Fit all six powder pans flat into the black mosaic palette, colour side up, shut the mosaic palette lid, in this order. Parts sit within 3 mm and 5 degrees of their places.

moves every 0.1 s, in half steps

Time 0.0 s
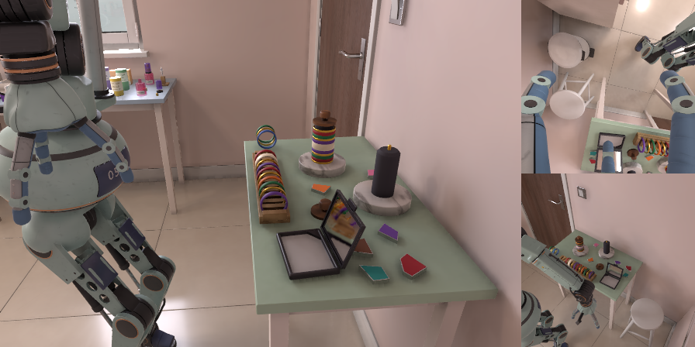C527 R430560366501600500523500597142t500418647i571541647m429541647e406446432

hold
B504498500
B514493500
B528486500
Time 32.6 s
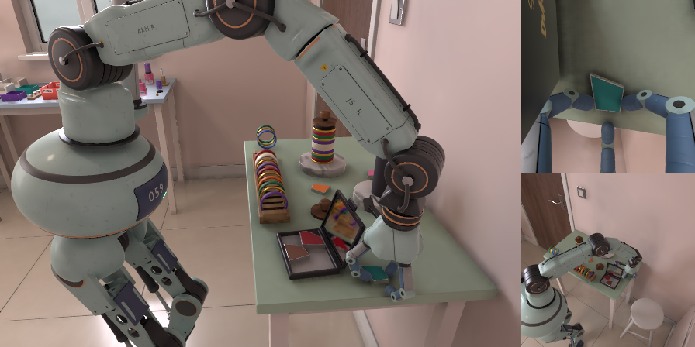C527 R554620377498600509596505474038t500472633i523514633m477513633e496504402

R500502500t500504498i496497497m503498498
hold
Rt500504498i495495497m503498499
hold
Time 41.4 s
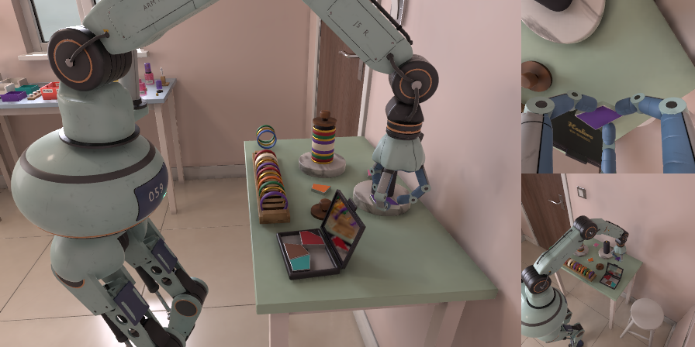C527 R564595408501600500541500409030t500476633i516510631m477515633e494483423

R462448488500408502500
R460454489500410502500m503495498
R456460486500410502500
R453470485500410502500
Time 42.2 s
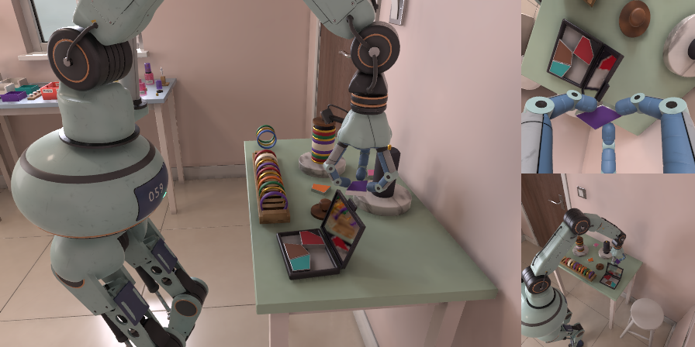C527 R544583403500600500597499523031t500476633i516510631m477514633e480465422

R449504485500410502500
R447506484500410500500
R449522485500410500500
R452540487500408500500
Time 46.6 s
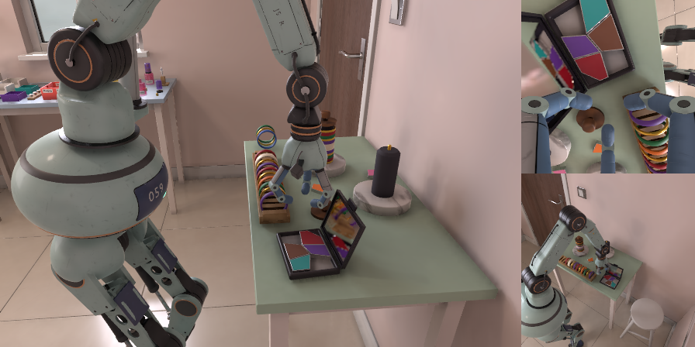C527 R521601422500600500427500569045t500469632i526515633m474515633e480463427

R515490616500454502500
R530498616502458501500
R540506614502464500500
R550516605502474500500
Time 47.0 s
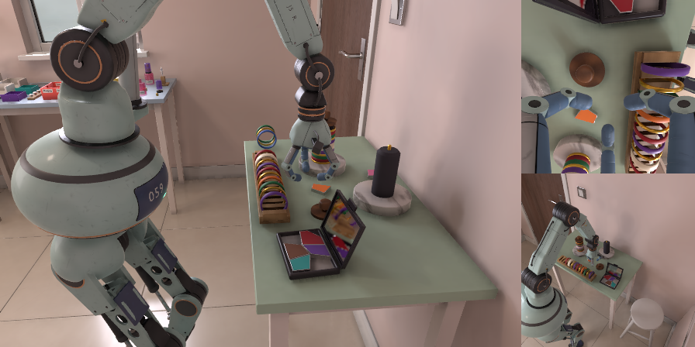C527 R528601447500600500410500544045t500469632i526515633m474515633e482464441

R556526596502482500500
R555538583502488500500
R544544562502494500500
R524542533
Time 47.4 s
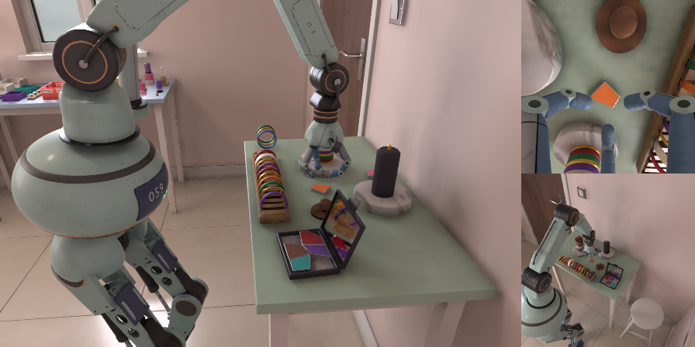C527 R539609463499600500407499537045t500469632i526515633m473515633e490474451

R509536512
R502520501500500498500
hold
hold
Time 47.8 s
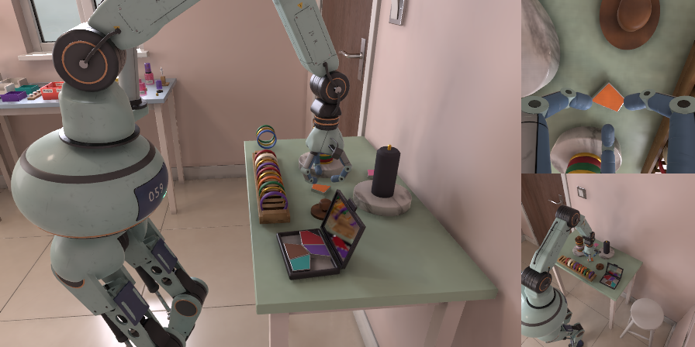C527 R539613464500600500407500537045t500469632i526515633m474515633e493478452

R498518499
R498536499
R498536499
R500524500
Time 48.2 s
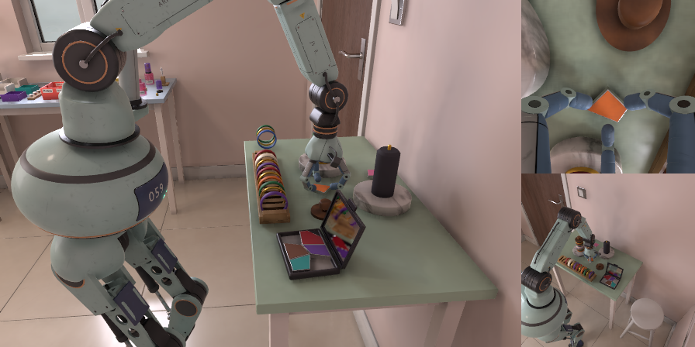C527 R539619464500600500407500537045t500469632i526515633m474515633e495482452

R500514500
hold
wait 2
Rt500503500i496497500m505498500
R500498500
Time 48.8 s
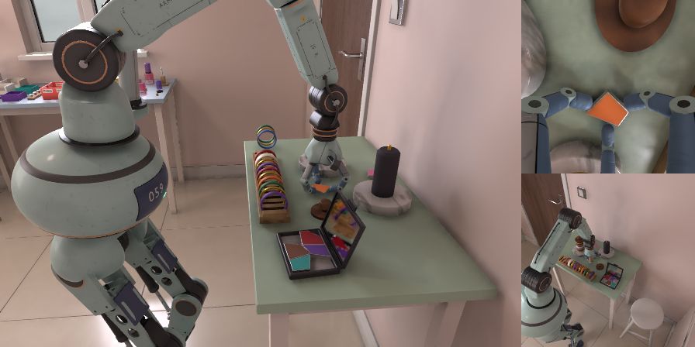C527 R539620464500600500407500537044t500470632i525515633m474515633e496483453

Rt500505500i496497500m505498500
Rt500505500i495498500m504497500
Ri495498500m504497500
Rt500499500i499500499m501499499
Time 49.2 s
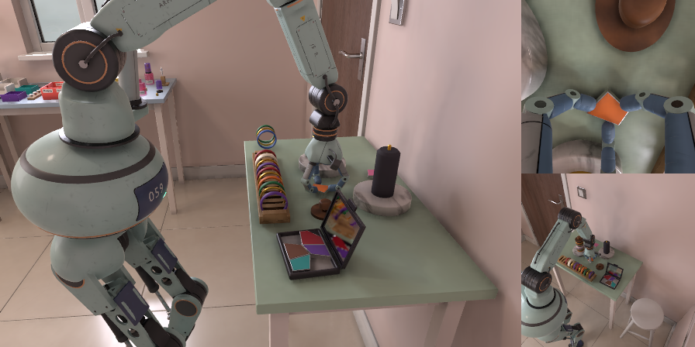C527 R539620464500600500407500537035t500474633i522512633m478513633e496483453

Rt500501498i496498497m505498497
Rt500502498i495497497
Ri495498498
hold
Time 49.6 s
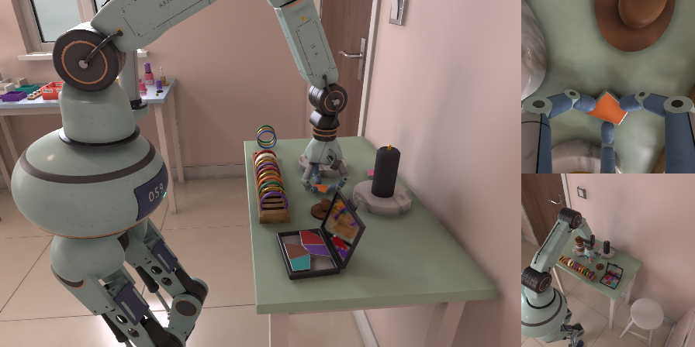C527 R539620464500600500407500537035t500474632i522512633m478512633e496483453

hold
R500480500500502500500
R500454498500506500500
R493426489500522500500
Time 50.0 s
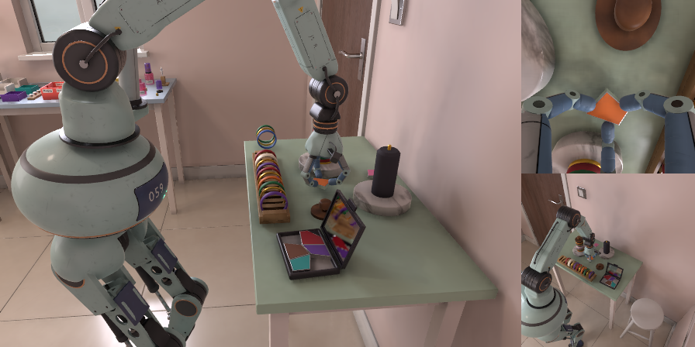C527 R539615464500600500408500539034t500474632i522512633m478512633e494479452

R486408477500540500500
R478410460500558500500m504497497
R469426448500572502500
R464444435500580502500i495499497
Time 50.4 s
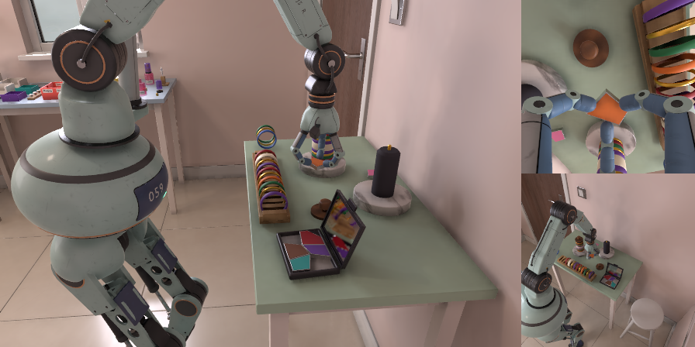C527 R533595454501600501437500578034t500475632i522512633m478511632e483465446

R462458427500582502500m505499498
R462470421499582502500t500501500
R466480418498580500500
R471488414498580500500
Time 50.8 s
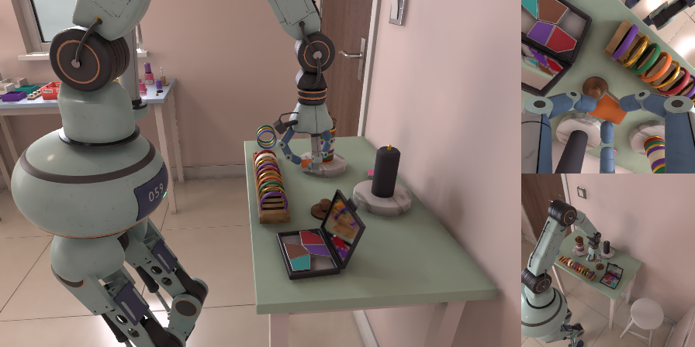C527 R525589436501600501493500600034t500475632i522512632m478511633e475457438

R479494412500582502500
R487498411500582502500
R491504412498580500500
R499510412498580500500m506500498
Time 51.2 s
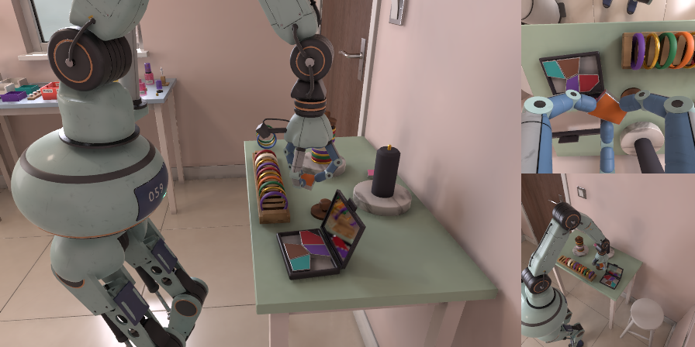C527 R523589419500600501547499588034t500475632i522512632m478511633e473456429

R505514410498580500500
R512524411499582502500
R514534414498580500500t500501499i495498498m505498497
R518550420498576500500
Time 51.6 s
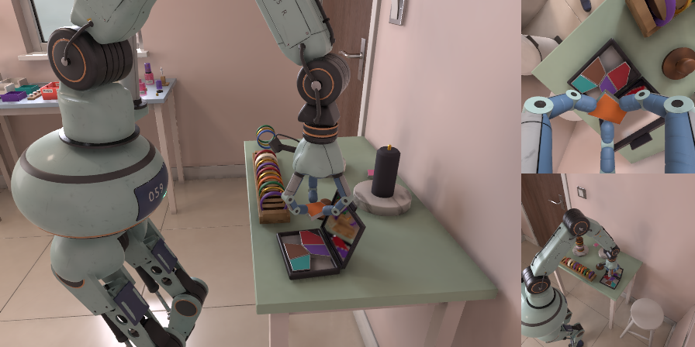C527 R525596397500600501592500538034t500475632i522511632m478511633e477462418

R516564428498568500500
R511574450498548500500i495499498m505499498
R508576471498528499500
R503558489500512498500
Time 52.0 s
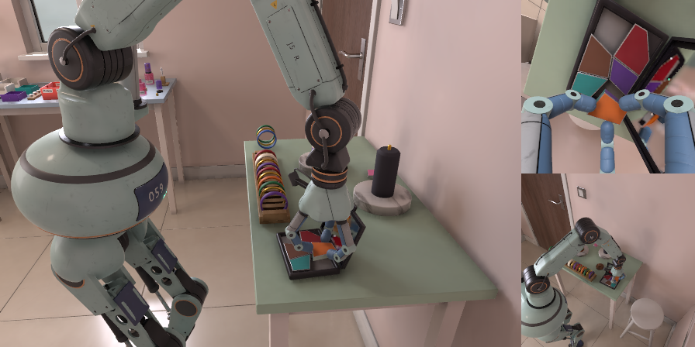C527 R528611387499600501600501507034t500475632i522511632m478511633e485475410

R500538498
R500518500
hold
hold
hold
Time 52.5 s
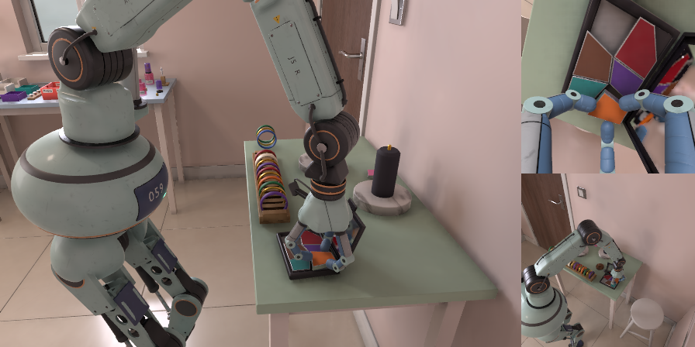C527 R528615387500600501600500507034t500475632i522511632m478511633e487479408

R503500503500510500500
R503500505500520500500
R503504503498514500500
R500510502
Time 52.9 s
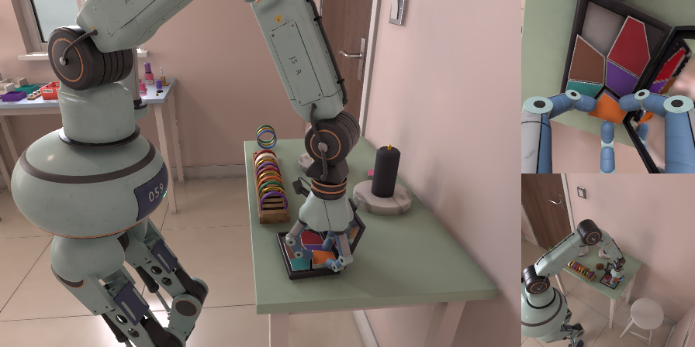C527 R528615388500600500600500498034t500475632i522511632m478511633e487479409

R497508503
R495504505
R495502505
R499504502
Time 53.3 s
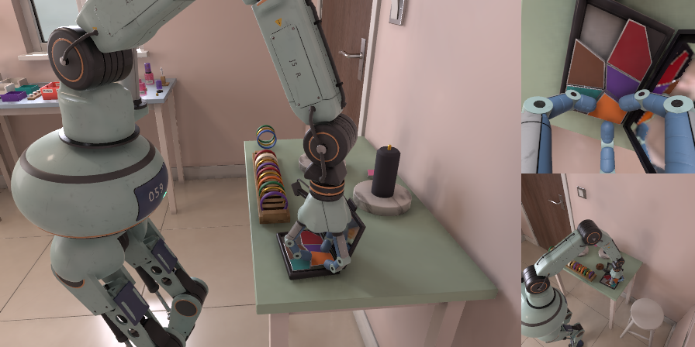C527 R527616389500600500600500498033t500475632i522511632m478512633e488480409

hold
Rm505498498
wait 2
R500502500i497500499m502499499
R500504498502502500500t500501500i500499500m500500499
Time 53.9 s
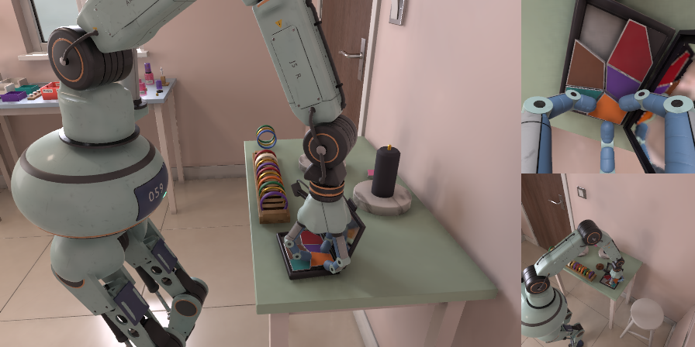C527 R528617389500600500600500498033t500475632i522511632m478511633e488480409

Rt500498500i502501500m498501500
R500500500500500500500t500495500i504502500m496502500
Ri504503500m495503500
Ri503503500m497503500
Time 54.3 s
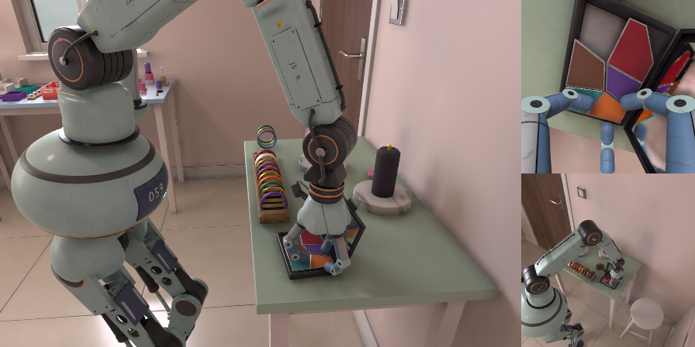C527 R527617389500600500600500497041t500471632i525512632m475513633e488480409

Rt500499501
R500496500t500498501i502502500m499502500
R500476500500498500500m499501500
R497454503500496500500
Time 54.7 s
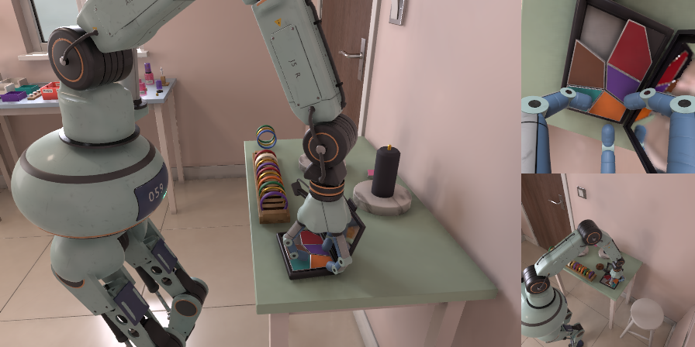C527 R528615389500600500600500498046t500469633i527515633m473516633e487479409

R491428521500492500500i500501500
R486410543500490500500
R484416572500496500500
R490434595500506502500
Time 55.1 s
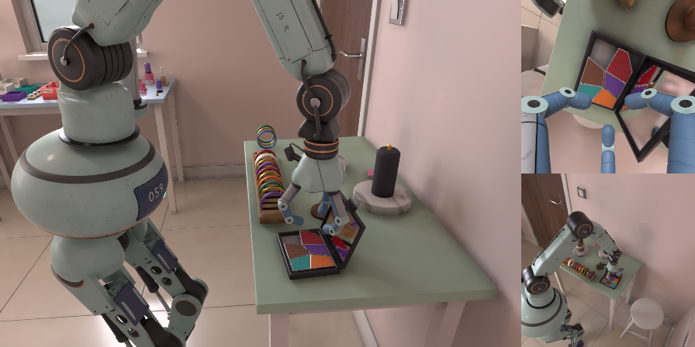C527 R525598398501600500600499503047t500469633i527516633m473516633e479465417

R501450609500518502500
R511464615500528500500
R518476617500534500500
R524482618500534502500
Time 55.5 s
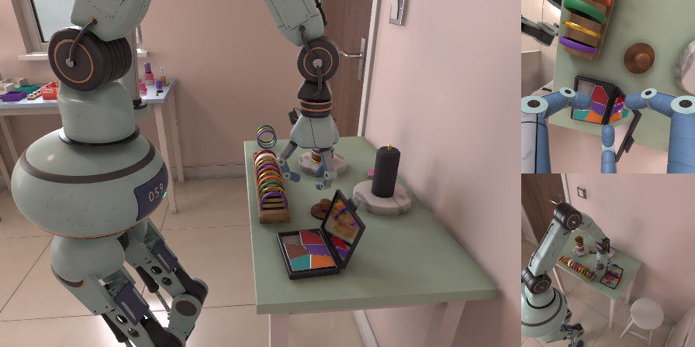C527 R526589423500600499599500484047t500469633i527516633m473516633e475457431

R532488616502532501500
R539492612502528500500
R550496607502526500500
R562498602502526500500
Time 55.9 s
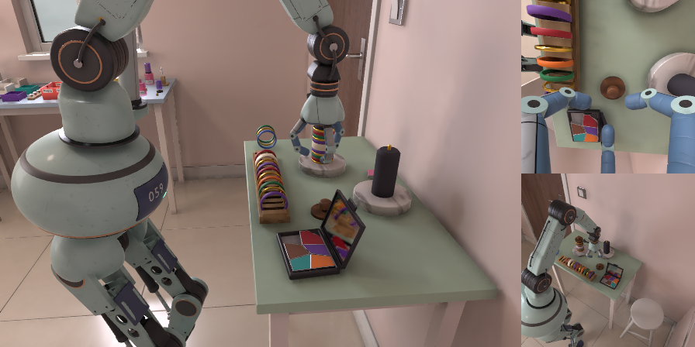C527 R535587447500600500593500463047t500469633i527516633m473516633e478460442

R574500595500524500500
R583500589500518498500
R589502579
R593504572502496500500
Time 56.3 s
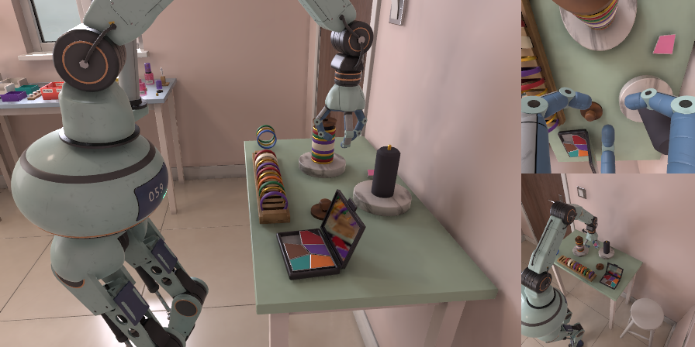C527 R552587467500600499587500451047t500469633i527516633m473516633e487470452

R598514565502490500500
R599530561501490498500
R591554552
R578574541501502498500
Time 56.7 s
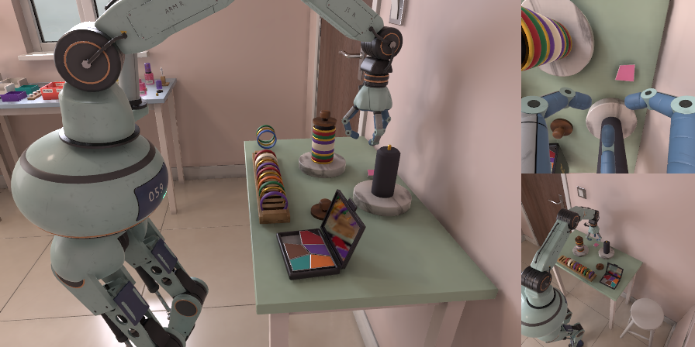C527 R573593481499600500590501456047t500469633i527516633m473516633e499492460

R551586525501508498500
R528584514500508498500
R512566505500506498500
R504544501
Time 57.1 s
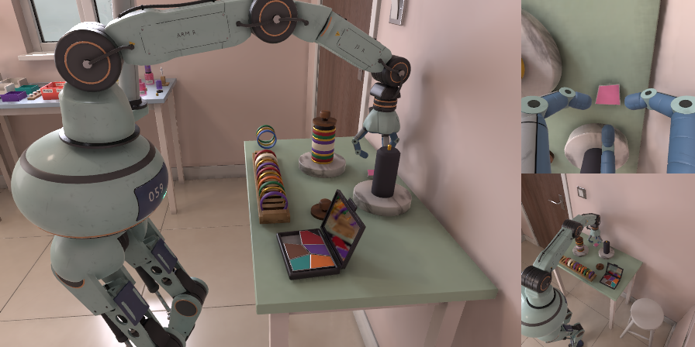C527 R581610485499600500587501451047t500469633i527516633m473516633e504514463

R501522498
hold
hold
hold
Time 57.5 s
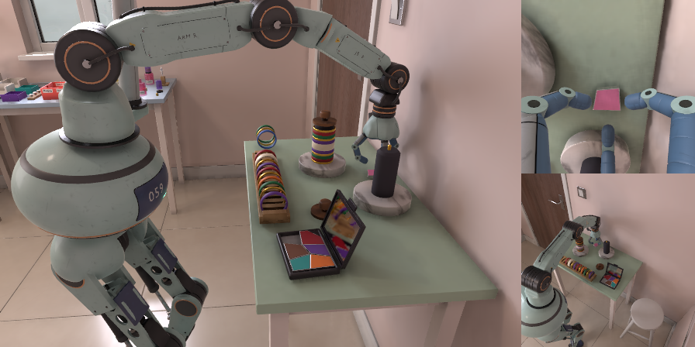C527 R581613485500600500587500451047t500469633i527516633m473516633e505515463

R500516502
R500532502502502500500
R500532502
R500524500
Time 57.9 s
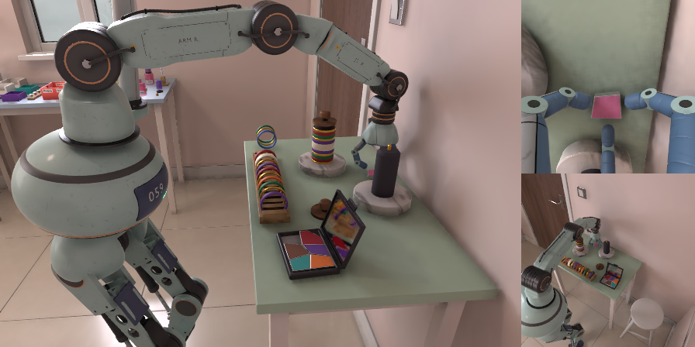C527 R581618485500600501587500450047t500469633i527516633m473516633e505519463

R500512500
hold
hold
Rt500504500i496497500m505497500
R500502500
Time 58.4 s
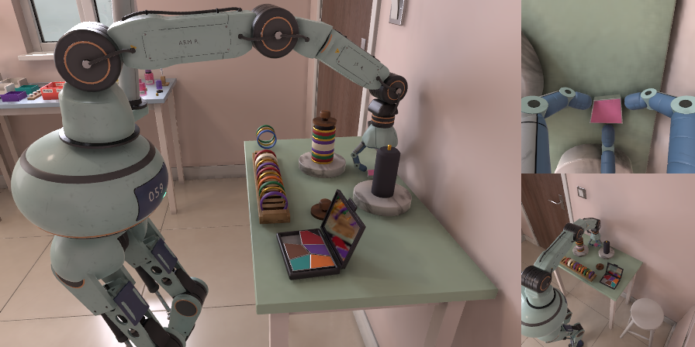C527 R581619485500600501587500450045t500469633i527515633m473515633e505520463

Ri496498500
Rt500506500i496498500m505497500
Ri496498500m501500500
Rt500501499i499499499m501499499
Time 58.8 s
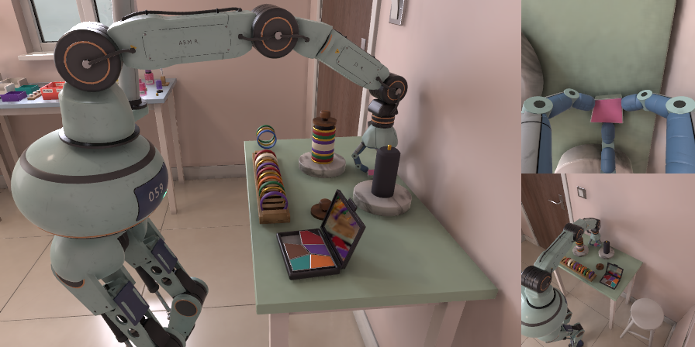C527 R581619485500600501587500450037t500473634i523514633m478513633e505520463

Rt500502498i496497497m504497497
hold
Ri497497498m503498499
Rm502499500
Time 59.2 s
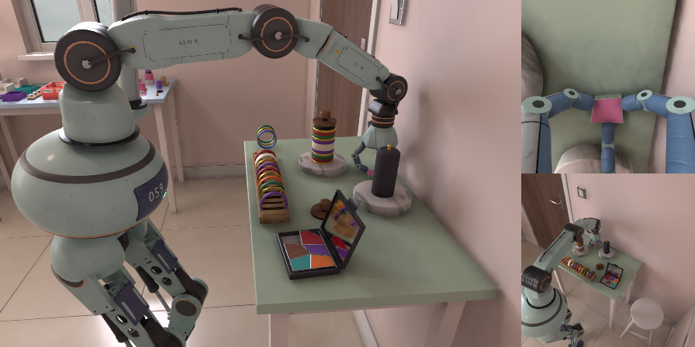C527 R581619485500600501587500450037t500472633i523514633m478512632e505520463

hold
hold
R500480502
R496452501
R484422492500502498500
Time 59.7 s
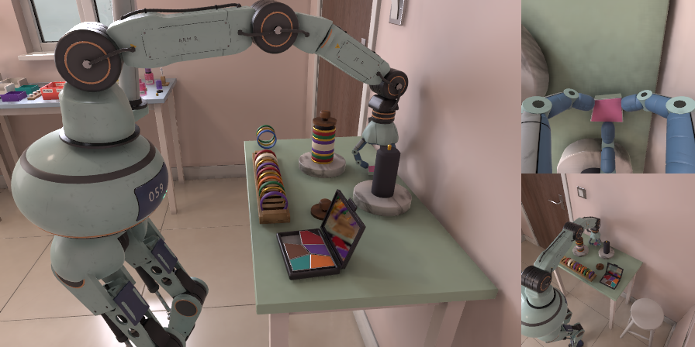C527 R581615485500600501587500450037t500473633i523514633m478512633e505516463

R465406482500504500500
R441410469
R423426455t500503498i497496498m502499499
R412444443498496500500m503499499
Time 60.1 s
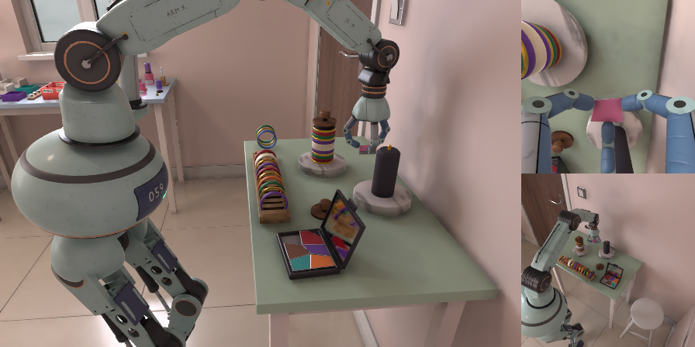C527 R569596479501600501586499448037t500473633i523514632m479512633e497488459

R408462434499486502500t500504498i496496498
R411474429499466502500
R414482424499448502500
R417490419499438502500
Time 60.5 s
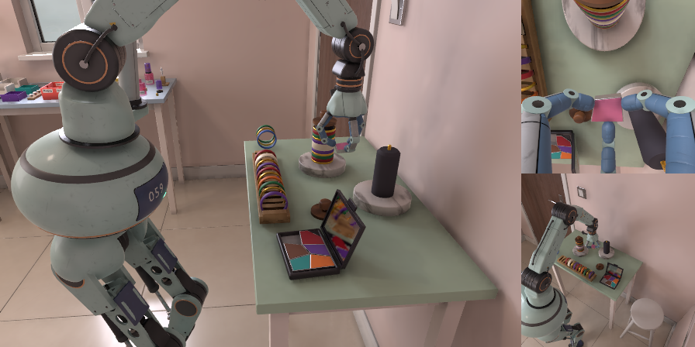C527 R549590463501600500595499470037t500473633i523513633m479513633e486469450

R420496416500432502500
R426500413500428502500
R433504411499430502500
R436508406499430502500
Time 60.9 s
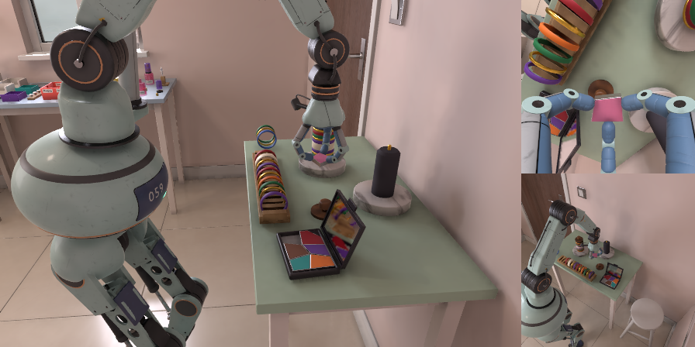C527 R533590444501600501597499522037t500473633i523513633m479513633e478460441

R442514405499432502500
R446522402499432502500
R450530401499432502500
R455546406499436502500
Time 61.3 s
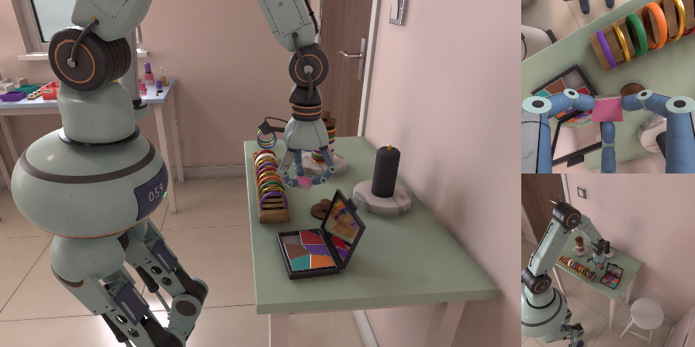C527 R521594423500600500574500567037t500473633i523513633m479513633e476458430

R461562417500442500500
R471574439500456500500
R485576463498474500500
R494562483498488500500
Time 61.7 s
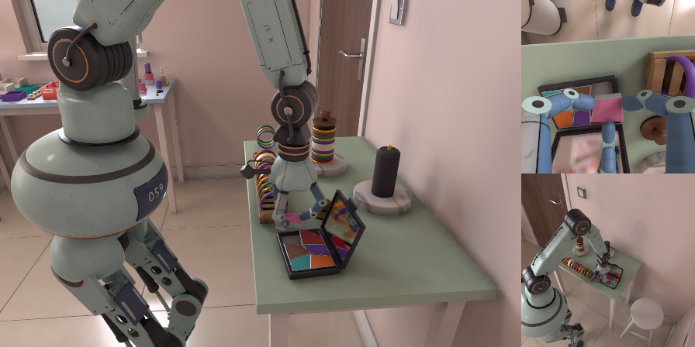C527 R515607410500600501550500587037t500473633i523513633m479513633e482467420

R497542495
R498520500t500503498i496496497m500499499
Ri497497498m500499500
Rt500503499
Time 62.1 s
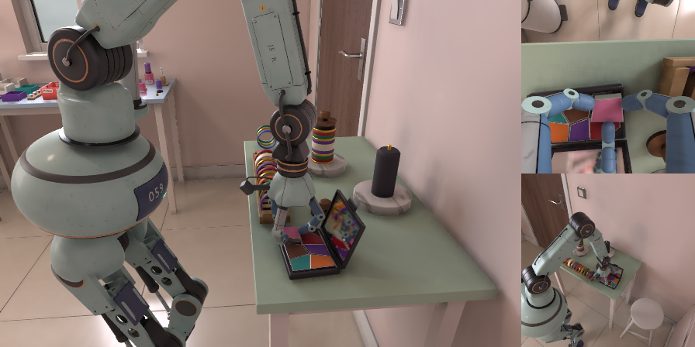C527 R514615409500600500547500588037t500472633i523513633m479512633e486472419

hold
hold
R500504502502498493500
R500508500502498489500
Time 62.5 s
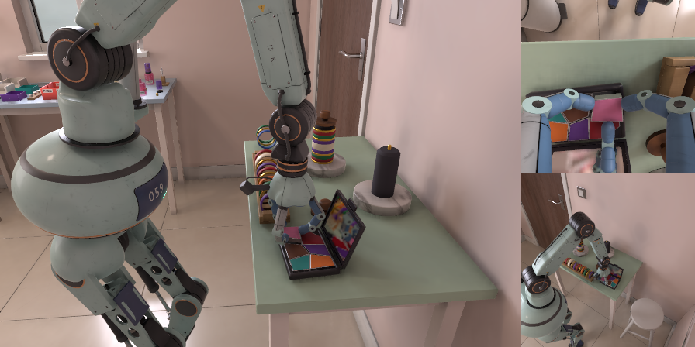C527 R514616409502600501547499589037t500473633i523514633m478512633e485472418

R501506494500500492500
R504502493
R503502495
R501504498
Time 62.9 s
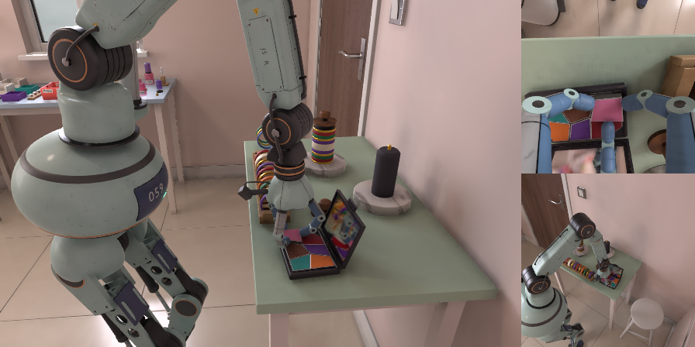C527 R515616408505600501546497589037t500473633i523514633m478512633e485472417

hold
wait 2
Rt500501499i499498499
R500500500500502500500t500501500i499500500
Rt500498500i502501500m498501500
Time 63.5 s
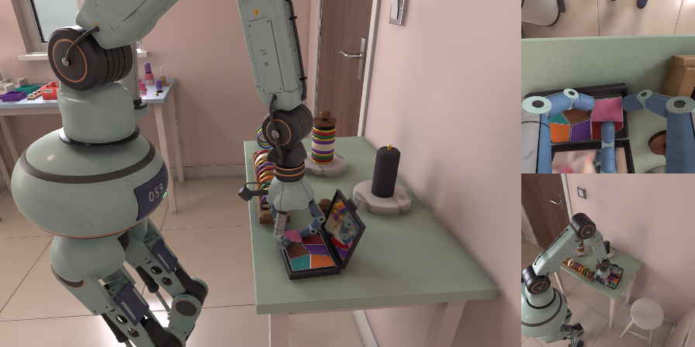C527 R515617408505600501547497588037t500472633i523514633m478512633e486472417

Rt500495500i504502500m496502500
R498500500i505503500m495503500
Rt500497500i503502500m495503500
R500498500
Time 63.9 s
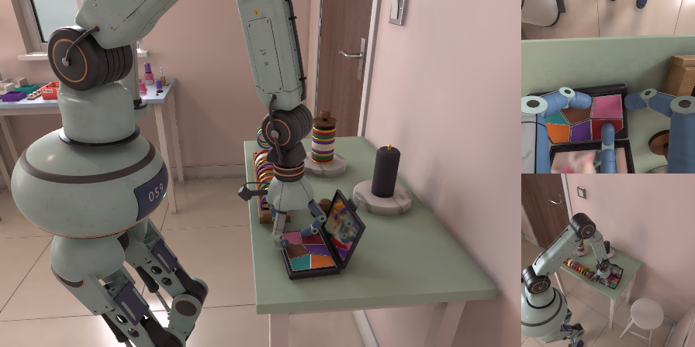C527 R515617408505600501547497588046t500468633i527516633m474515633e486472417

R501478498500498500500
R507450494501496498500t500501500
R520420487500494492500
R536402477501492487500
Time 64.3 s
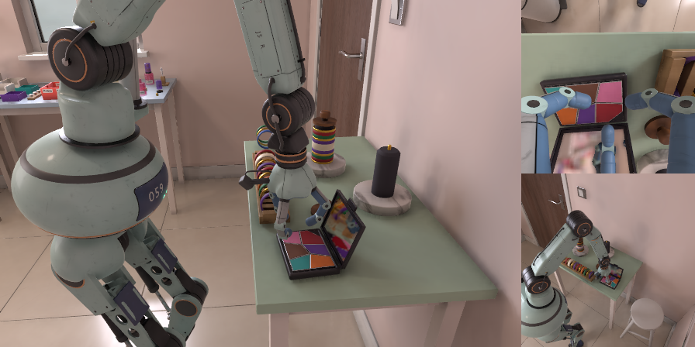C527 R517607406508600501545495589048t500468633i527516633m472516633e479465418

R560406465501490487500
R580424456501490487500
R587454452500492492500
R581482454499494496500
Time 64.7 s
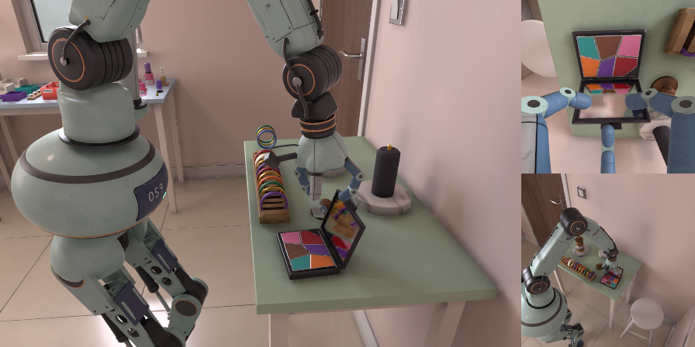C527 R533590398516599502538491592048t500469633i527516633m472516633e474460418

R556508468500496498500
R527524485
R507520496
hold
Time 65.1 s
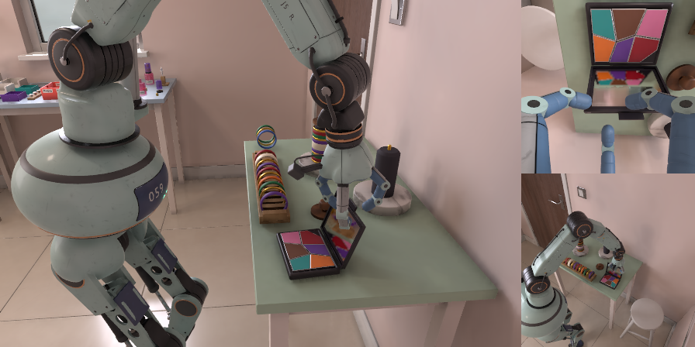C527 R541593393517599503536491593048t500469633i527516633m472516633e479466415

hold
R500500500
R500504500
R500520502
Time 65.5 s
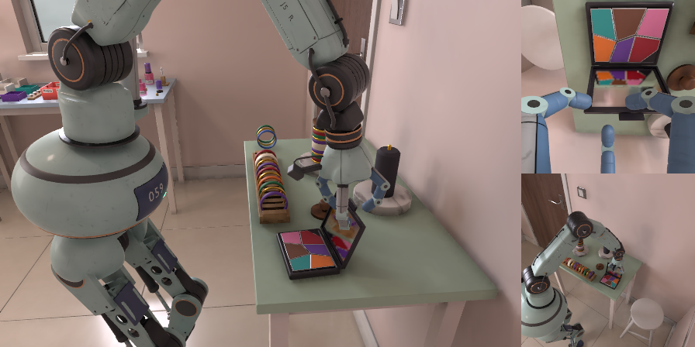C527 R540593393517598503536491593048t500469633i527516633m472516633e479466415

R499534502
R481526498500500502500
R457508494499500504500
R437496493498500507500m501500500
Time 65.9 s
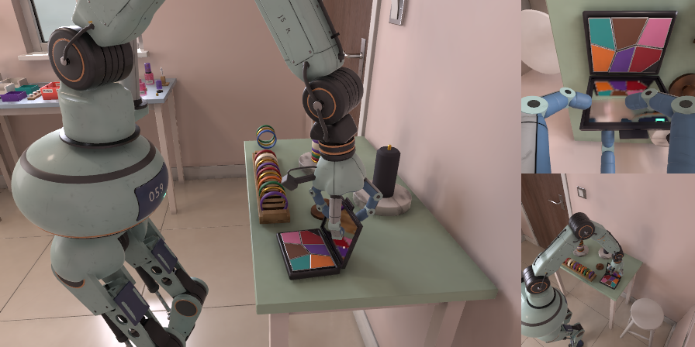C527 R536598393516599502536492593048t500469633i527516633m472516633e480467414

R423494490498500511500
R421504488499500513500
R425516489498500511500
R430532490498500511500
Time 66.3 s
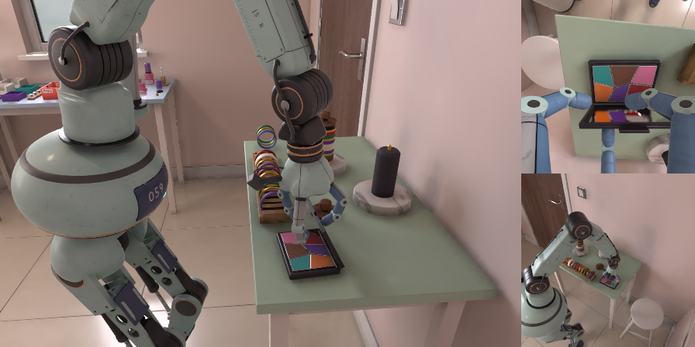C527 R519599390508600501537496593047t500469633i527516633m473516633e475463412

R436546491499500513500
R449558492498500511500
R462560495498500509500
R477548497
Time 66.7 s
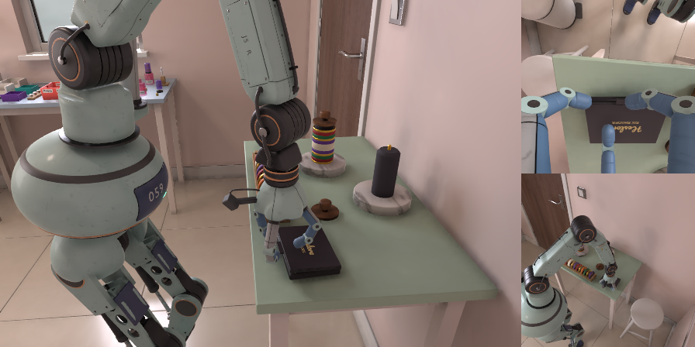C527 R508611388501600500537499593047t500469633i527516633m473516633e478469407

R489532498
R496520501
R500514500
R500516500
